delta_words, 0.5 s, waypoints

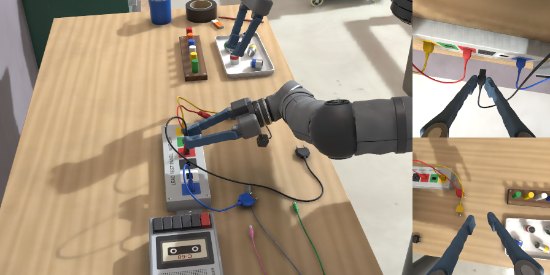R 56 727 1419, -40 91 -15, -34 0 94, 32. L -66 774 1063, -95 30 -10, 10 0 -99, 18. Camera 883, -2 59 81, 100 4 0

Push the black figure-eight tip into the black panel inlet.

R right 0 L down 28 near 1 tipleft 1 close 18
